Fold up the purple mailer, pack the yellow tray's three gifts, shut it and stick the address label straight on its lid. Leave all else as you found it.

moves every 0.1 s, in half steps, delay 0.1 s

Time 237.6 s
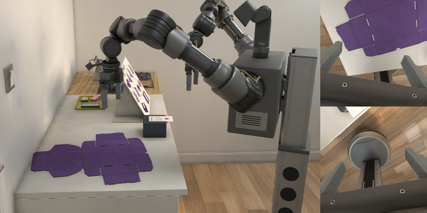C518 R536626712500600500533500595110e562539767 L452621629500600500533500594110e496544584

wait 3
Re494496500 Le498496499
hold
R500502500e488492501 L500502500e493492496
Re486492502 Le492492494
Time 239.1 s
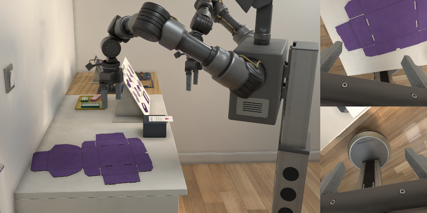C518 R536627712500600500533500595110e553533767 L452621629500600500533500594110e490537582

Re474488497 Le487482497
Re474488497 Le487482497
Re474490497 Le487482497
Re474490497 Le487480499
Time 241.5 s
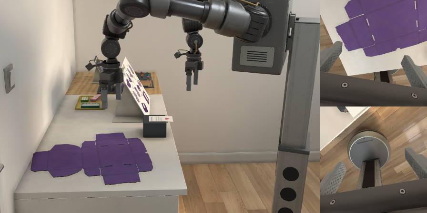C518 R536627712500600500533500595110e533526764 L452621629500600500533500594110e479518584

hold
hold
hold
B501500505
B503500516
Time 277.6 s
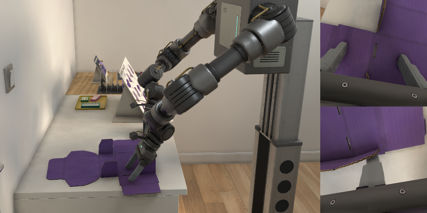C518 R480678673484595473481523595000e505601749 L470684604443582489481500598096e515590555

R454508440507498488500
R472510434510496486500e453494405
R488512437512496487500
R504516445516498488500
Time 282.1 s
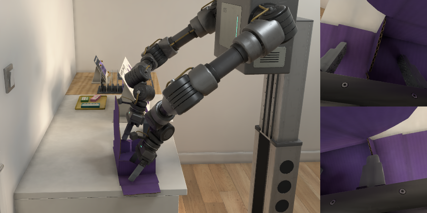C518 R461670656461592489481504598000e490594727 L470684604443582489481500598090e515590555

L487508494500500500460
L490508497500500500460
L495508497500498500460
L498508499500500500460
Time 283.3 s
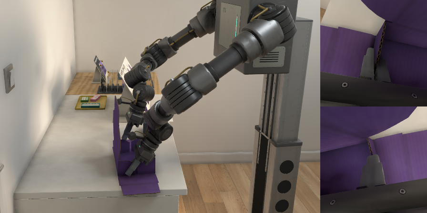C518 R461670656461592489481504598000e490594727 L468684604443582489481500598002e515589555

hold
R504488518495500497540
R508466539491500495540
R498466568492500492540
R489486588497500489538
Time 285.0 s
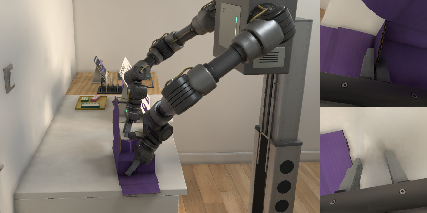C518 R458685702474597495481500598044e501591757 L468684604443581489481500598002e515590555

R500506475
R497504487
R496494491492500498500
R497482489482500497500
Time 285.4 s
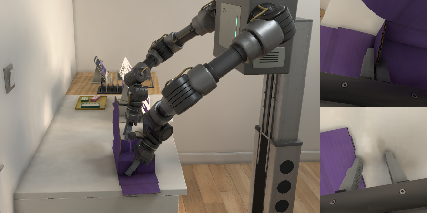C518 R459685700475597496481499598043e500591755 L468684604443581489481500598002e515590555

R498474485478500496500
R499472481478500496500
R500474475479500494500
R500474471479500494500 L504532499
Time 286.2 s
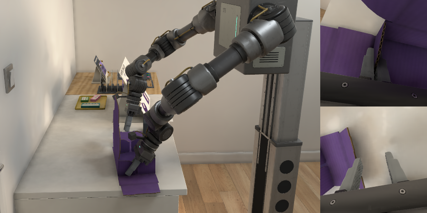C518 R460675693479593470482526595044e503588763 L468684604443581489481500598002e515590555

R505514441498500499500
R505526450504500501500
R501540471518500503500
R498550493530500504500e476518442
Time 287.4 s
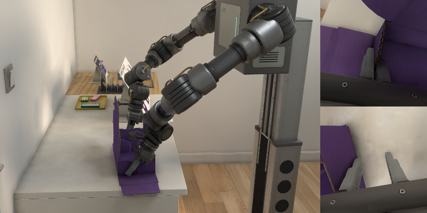C518 R462679682478595476482520596043e500592754 L468684604443581489480500598003e515590555

R501472451459500491500
R496476447458500493500
R489480441460502495500e516510510
R484482436459504499500
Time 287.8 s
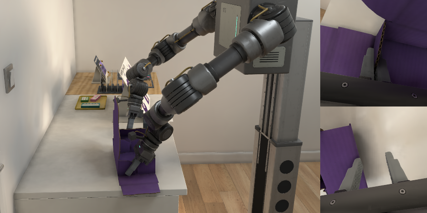C518 R464672672483584448483550585044e504593759 L468684604443581488480500598002e515590555

R486488428459506499500
R489492425465508501500
R490498429488510507500
R491502440515510514500
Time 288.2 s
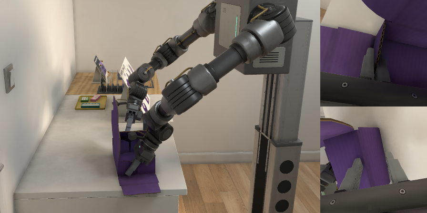C518 R463669659480571432486566573043e507599756 L468684604443581488479500598002e515590555

R490508452530510518500
R488516466534510520500
R489522480536508520500
R488526493536508520500e484510452
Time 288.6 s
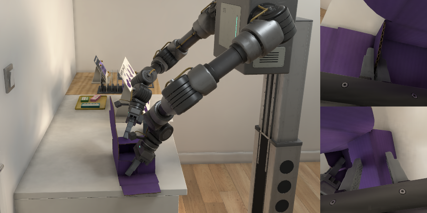C518 R462670653467579448483549585044e504602747 L468684604443581488479500598002e515590555

R485534496536506520500
R480540497536504520500
R481542503536504520500
R481538507536504520500
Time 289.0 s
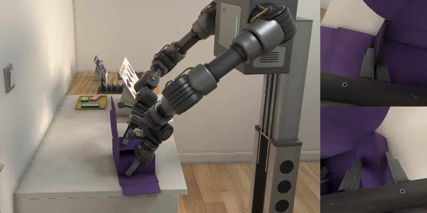C518 R459676652452583472481522596044e502605737 L468684604443581488479500598002e515590555

R484530514535502518500
R483520516530502512500
R486512515519502507500
hold
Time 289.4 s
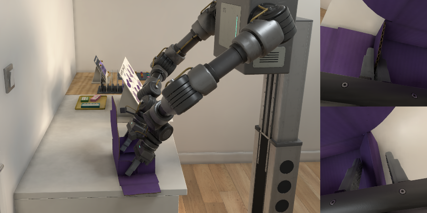C518 R457680654444582488481501598044e501606730 L468684604443581488479500598002e515590555

hold
hold
R493504502501500498464
hold
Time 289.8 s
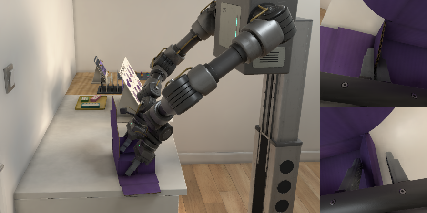C518 R457680654443582489481500598044e501606730 L468684604443581488480500598002e515590555

hold
R493504502
R491504510
hold
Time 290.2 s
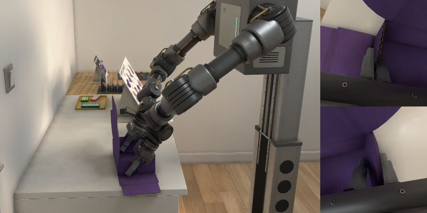C518 R457680654444582488481501598017e501606731 L468684604443581489480500598002e515590555

R493504504e492494498
R493506504
R493512504502500501495
R493518502
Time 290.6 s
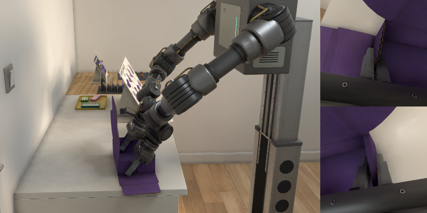C518 R457680655444582488481501598012e500605730 L468684604443581488480500598002e515590555

R493526502
R493534502
R493542502502502501500
R494548500501502502500
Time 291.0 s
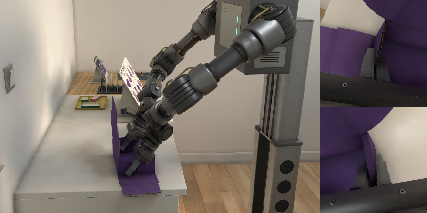C518 R457681655443581488481501598011e500605730 L468684604443581488480500598002e515590556

R494546500499500502500
R494544500
hold
hold
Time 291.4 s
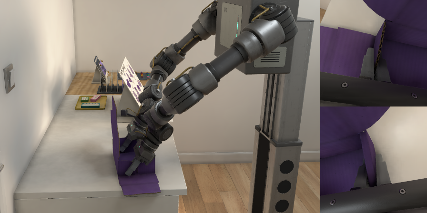C518 R457682655442581489482500598010e500605730 L468684604443581488480500598002e515590556

hold
hold
hold
R492540498499498504500
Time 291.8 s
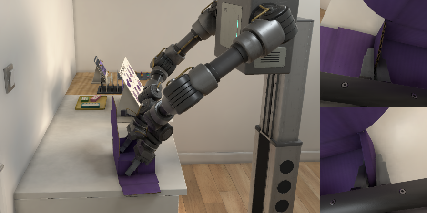C518 R457682655442581489482500598009e500605729 L468684604442581488480500598002e515590556

hold
hold
R492540498
hold
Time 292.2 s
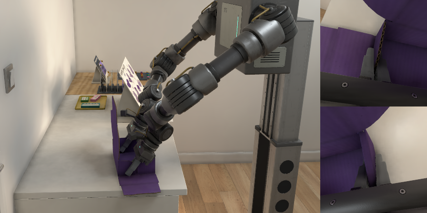C518 R457682655442581489482500598009e500605729 L468684604442581488480500598002e515590556

hold
R492540498499498504500
hold
hold
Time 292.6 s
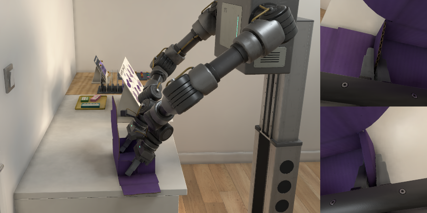C518 R457682655443581489482500598009e500605729 L468684604443581488480500598002e515590556

hold
hold
hold
hold
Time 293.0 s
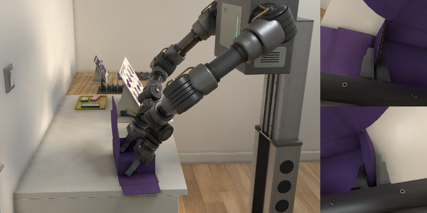C518 R457682655443581489482500598009e500605729 L468684604443581488480500598002e515590556

hold
hold
R492538498498498508500
R490538497499498512500
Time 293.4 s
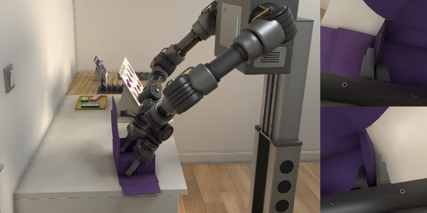C518 R457682655443581489482500598010e500605729 L468684604443581488480500598002e515590556

R492538498499498512500
hold
hold
R494540498502496509504
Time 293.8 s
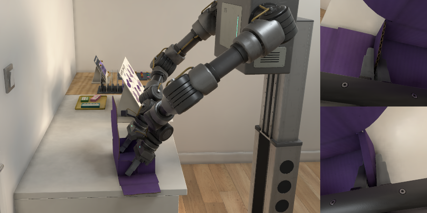C518 R457682655441580488483502598010e500605730 L468684604442581488480500598002e515590556

hold
hold
hold
hold
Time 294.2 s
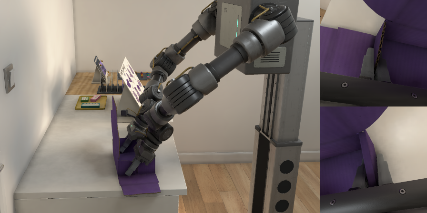C518 R457682655441580488482502598014e500605730 L468684604442581488480500598002e515590556

R494540500502498507497
hold
R494540500504498509500
hold
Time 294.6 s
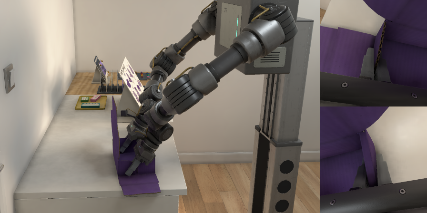C518 R457682655441580487481502598012e500605730 L468684604442581488480500598002e515590556

hold
hold
R496518501504500501500
R498496501506498493500
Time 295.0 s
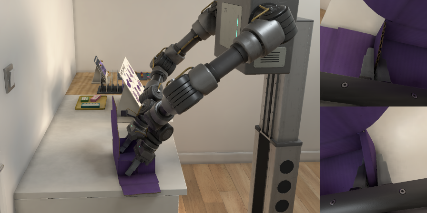C518 R457682655444582488481501598011e500605730 L468684604442581488480500598002e515590556

R494492498
R492492498
hold
R494500498
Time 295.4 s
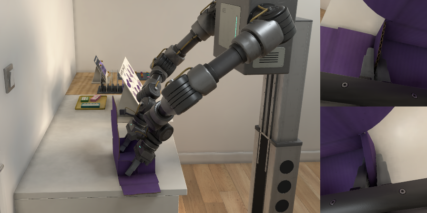C518 R457681655444582489481500598011e501606730 L468684604442581489480499598002e515590555

hold
R496504499 L496504499500500500500
hold
hold
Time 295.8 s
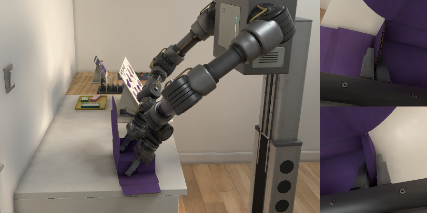C518 R457681655444582489481500598011e501606731 L468684604442581489480500598002e515590555

hold
hold
R500502500501500498500 L504518499501500498500
L511530499
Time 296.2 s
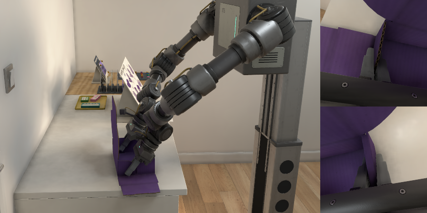C518 R457681655444582489481500598011e501606731 L468684604442581489480500598002e515590555

L513532499
hold
hold
hold
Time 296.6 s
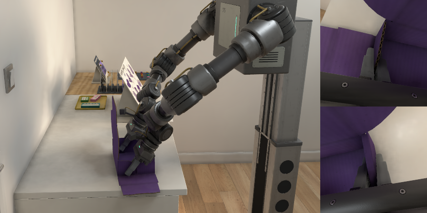C518 R457681655444582489481500598011e501606731 L468684604442581489480500598002e515590555

R496504499502500501496
hold
hold
hold
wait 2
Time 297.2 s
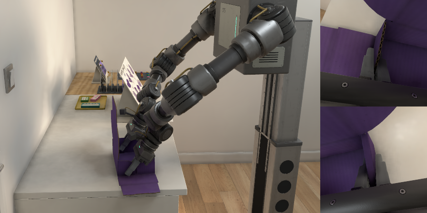C518 R457681655444582489481500598009e501606730 L468684604442581488480500598002e515590555

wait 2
R499510498
R498516499
R498524499
R498534499
R497542497499500502500
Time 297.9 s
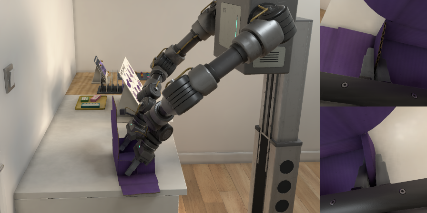C518 R457682655443581489481500598009e501606730 L468684604442581488480500598002e515590555

R496546499499500504500
R498542499499500504500
R499542498 L513532499
hold
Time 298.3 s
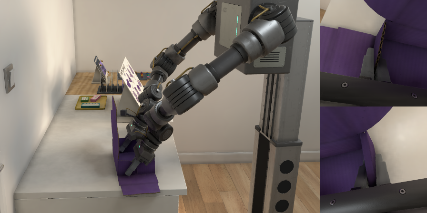C518 R457682655442580489481500598009e501605730 L468684604442581488480500598002e515590555

hold
R499542498
R499544498
R498544499
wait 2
R497542497500500508500
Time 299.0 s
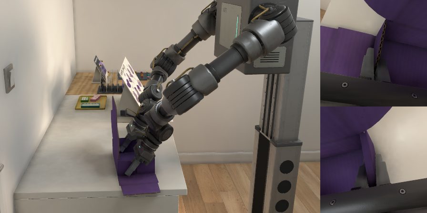C518 R457682655442580488481500598009e501606730 L468684604442581488480500598002e515590555

R496540499499500512500 L511532499
hold
R499540498499500510495
R498540499502498509509
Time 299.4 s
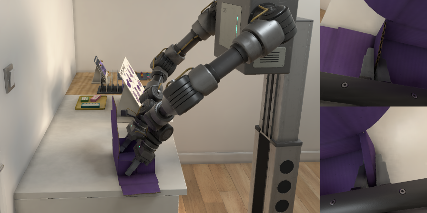C518 R456682655440579487482502598009e501606731 L468684604442581488480500598002e516590555

R498540499504498509500
hold
hold
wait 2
R502528499505498495504
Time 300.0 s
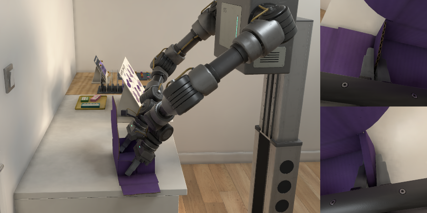C518 R456682655440579487482502598010e501605730 L468684604442581488480500598002e515590555

R506516500509498484500
R504512499504500486500
hold
hold
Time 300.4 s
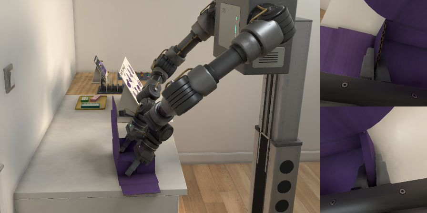C518 R457682655445583489480500598009e502607730 L468684604442581488480500598002e516590555

hold
hold
R500510500
hold
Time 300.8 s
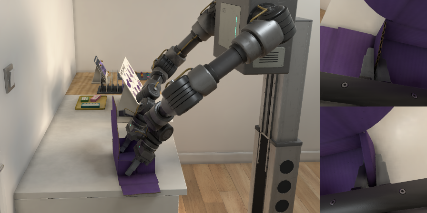C518 R457682655446584489481500598009e503607730 L468684604442581488480500598002e516590555

hold
R500516500500500500500
R498522499499500504500e491494495
R499528498500500508500
R496534499499500512500
R496538499498500514500
